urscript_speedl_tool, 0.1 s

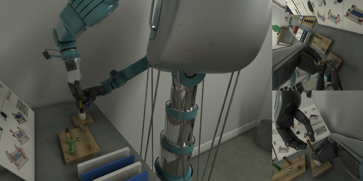R -210 296 616, -13 46 -88, -99 -1 14, 0, tips 17 36 124, 16 56 125, 7 45 62. L -210 239 609, 16 93 32, -35 -25 90, 17, tips 15 -31 124, 24 -63 125, 7 -63 126. Base. Camera 1157, 1 33 94, 100 -3 0

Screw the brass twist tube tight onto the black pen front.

speedl(in_tool([0.000, 0.000, 0.000, 0.00, 0.00, 0.00]), a=5) # right
rq_move(255) # right
set_thumb([0.000, 0.000, 0.000]) # right
set_index([0.000, 0.000, 0.000]) # right
set_middle([0.000, 0.000, 0.000]) # right
speedl(in_tool([0.000, 0.000, 0.000, 0.00, 0.00, 0.00]), a=5) # left
rq_move(217) # left
set_thumb([0.000, -0.027, -0.006]) # left
set_index([0.000, 0.025, 0.000]) # left
set_middle([0.000, 0.030, 0.000]) # left
set_base([0.000, 0.000, 0.00])
